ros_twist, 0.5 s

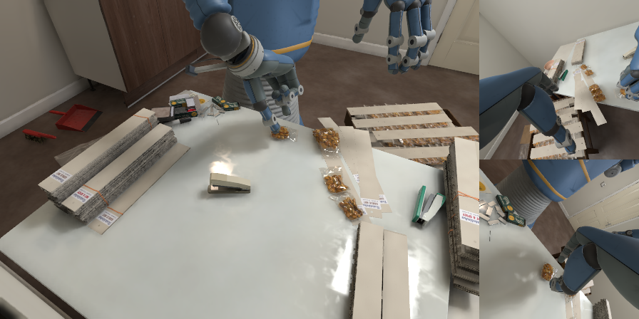R 699 -177 63, 28 31 -91, -74 67 0, 35, tips 27 32 198, 27 117 200, 11 70 120, -19 65 107. L 679 90 214, 0 0 -100, -100 0 0, 154, tips 27 17 196, 37 -167 198, 7 -168 200, -22 -169 194. Camera 1336 -459 567, -69 18 -70, 26 97 -1

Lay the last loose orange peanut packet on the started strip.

right_twist: {linear: {x: 0.002, y: -0.001, z: -0.063}, angular: {x: 0.00, y: 0.00, z: 0.00}}
right_gripper: {position: 0.018}
right_thumb: {thumb_x: 0.000, thumb_y: 0.024, thumb_z: 0.000}
right_index: {index_x: 0.003, index_y: -0.023, index_z: 0.000}
right_middle: {middle_x: 0.000, middle_y: 0.000, middle_z: 0.000}
right_ring: {ring_x: 0.000, ring_y: 0.000, ring_z: 0.000}
left_twist: {linear: {x: 0.000, y: 0.000, z: 0.000}, angular: {x: 0.00, y: 0.00, z: 0.00}}
left_gripper: {position: 0.154}
left_thumb: {thumb_x: 0.000, thumb_y: 0.000, thumb_z: 0.000}
left_index: {index_x: 0.000, index_y: 0.000, index_z: 0.000}
left_middle: {middle_x: 0.000, middle_y: 0.000, middle_z: 0.000}
left_ring: {ring_x: 0.000, ring_y: 0.000, ring_z: 0.000}
